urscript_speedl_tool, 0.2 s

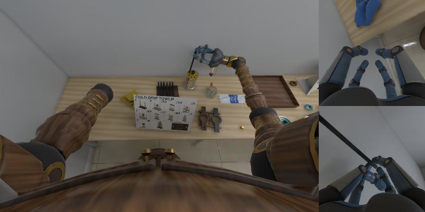R 262 614 722, -93 5 36, -5 -100 1, 0, tips 0 34 119, 14 -1 180, 0 34 179, -13 -1 180. L -616 739 93, -32 87 36, 92 19 35, 38, tips 0 29 179, 29 0 179, 0 -29 179, -29 0 179. Base. Camera 951, 0 89 45, 100 0 0

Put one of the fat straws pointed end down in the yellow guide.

speedl(in_tool([-0.001, -0.031, 0.003, 0.00, 0.00, 0.00]), a=5) # right
rq_move(255) # right
set_thumb([0.000, 0.000, 0.000]) # right
set_index([0.000, 0.000, 0.000]) # right
set_middle([0.000, 0.000, 0.000]) # right
set_ring([0.000, 0.000, 0.000]) # right
speedl(in_tool([0.000, 0.000, 0.000, 0.00, 0.00, 0.00]), a=5) # left
rq_move(206) # left
set_thumb([0.000, 0.000, 0.000]) # left
set_index([0.000, 0.000, 0.000]) # left
set_middle([0.000, 0.000, 0.000]) # left
set_ring([0.000, 0.000, 0.000]) # left
set_base([0.000, 0.000, 0.00])
